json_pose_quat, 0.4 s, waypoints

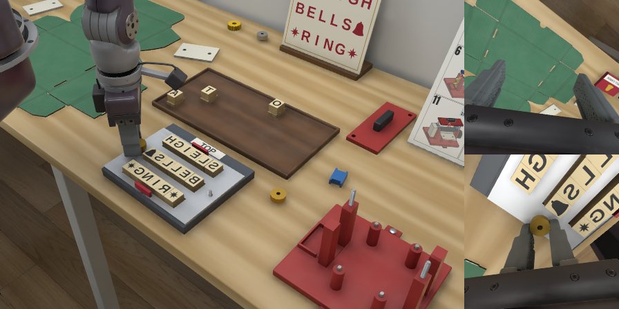R 307 -194 835, 0 0 -100, -91 -42 0, 24. L 459 199 1052, 0 0 -100, 0 100 0, 94. Base. Camera -277 -563 1396, 71 23 -66, 30 -95 -1
{"right": {"position": [0.307, -0.194, 0.835], "rotation": [0.002, 0.842, -0.539, -0.001], "gripper": 0.024}, "left": {"position": [0.459, 0.199, 1.052], "rotation": [0.001, 0.000, -1.000, 0.000], "gripper": 0.094}, "base": [0.000, 0.000, 0.000]}

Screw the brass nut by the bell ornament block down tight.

{"right": {"position": [0.315, -0.194, 0.835], "rotation": [0.002, 0.564, -0.826, -0.002], "gripper": 0.016}, "left": {"rotation": [0.001, 0.000, -1.000, -0.001]}}
